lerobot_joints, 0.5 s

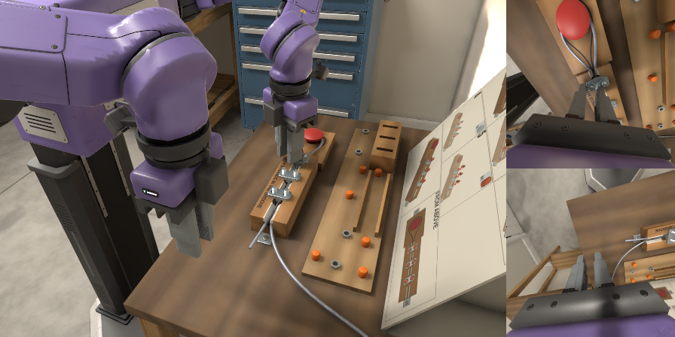R joints 159 54 26 122 -35 -88 68, 418 -277 143, 0 0 -100, 1 100 0, 18. L joints 104 28 75 111 -53 -94 -12, 418 40 59, 0 0 -100, 86 -50 0, 20. Torso joints 707. Base. Camera 623 -520 472, -36 71 -60, 91 42 -5
{"right_j1.pos": 159.3, "right_j2.pos": 54.2, "right_j3.pos": 25.5, "right_j4.pos": 121.5, "right_j5.pos": -34.7, "right_j6.pos": -88.0, "right_j7.pos": 68.2, "right_grip.pos": 19, "left_j1.pos": 103.9, "left_j2.pos": 28.4, "left_j3.pos": 75.5, "left_j4.pos": 110.9, "left_j5.pos": -53.1, "left_j6.pos": -93.9, "left_j7.pos": -11.9, "left_grip.pos": 21, "t1.pos": 706.8, "forward.pos": 0.0, "left.pos": 0.0, "turn_left.pos": 0.0}

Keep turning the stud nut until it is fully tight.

{"right_j1.pos": 159.3, "right_j2.pos": 54.2, "right_j3.pos": 25.6, "right_j4.pos": 121.5, "right_j5.pos": -34.7, "right_j6.pos": -88.0, "right_j7.pos": 68.2, "right_grip.pos": 19, "left_j1.pos": 101.9, "left_j2.pos": 29.4, "left_j3.pos": 77.5, "left_j4.pos": 111.6, "left_j5.pos": -53.7, "left_j6.pos": -96.0, "left_j7.pos": -25.9, "left_grip.pos": 0, "t1.pos": 706.7, "forward.pos": 0.0, "left.pos": 0.0, "turn_left.pos": 0.0}
